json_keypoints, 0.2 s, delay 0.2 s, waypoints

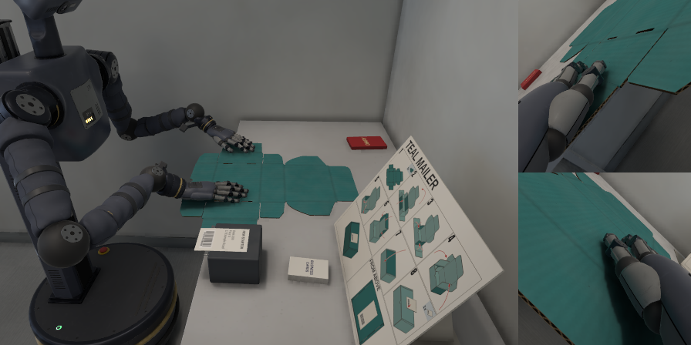R 483 -87 703, 34 10 -93, 89 27 36, 31, tips 55 104 75, 28 144 94, 4 155 100, -18 146 97, -40 122 87. L 490 236 704, 30 -16 -94, -82 45 -34, 31, tips 56 -104 74, 28 -145 93, 4 -155 100, -18 -146 96, -40 -122 86. Base. Camera 663 -1011 1380, -4 86 -51, 100 4 -1
{"right": {"points": [441.8, -99.7, 814.7, 460.1, -94.2, 693.5, 505.4, -80.2, 711.6], "thumb": [55.3, 103.8, 74.5], "index": [27.6, 144.3, 93.9], "middle": [3.7, 154.7, 100.1], "ring": [-17.6, 146.0, 96.6], "little": [-40.0, 121.9, 86.7]}, "left": {"points": [453.7, 255.4, 816.7, 468.9, 248.0, 695.1, 510.9, 224.9, 712.5], "thumb": [55.9, -103.7, 74.4], "index": [28.1, -144.6, 93.2], "middle": [4.1, -155.0, 99.8], "ring": [-17.9, -145.6, 96.1], "little": [-39.6, -122.5, 86.1]}, "base": [0.0, 0.0, 0.000]}

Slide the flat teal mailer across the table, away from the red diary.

{"right": {"points": [430.9, -99.9, 813.4, 448.3, -94.7, 692.4, 491.5, -81.3, 708.8], "thumb": [55.4, 103.7, 74.6], "index": [26.6, 143.1, 97.1], "middle": [4.7, 149.9, 106.0], "ring": [-16.8, 143.6, 99.1], "little": [-40.1, 123.5, 84.2]}, "left": {"points": [443.8, 256.2, 815.0, 458.3, 248.6, 693.7, 497.9, 226.7, 709.3], "thumb": [57.1, -103.6, 74.8], "index": [26.3, -141.9, 97.9], "middle": [5.0, -150.2, 105.1], "ring": [-17.9, -144.2, 98.5], "little": [-40.6, -124.5, 83.1]}, "base": [0.2, 0.0, 0.000]}
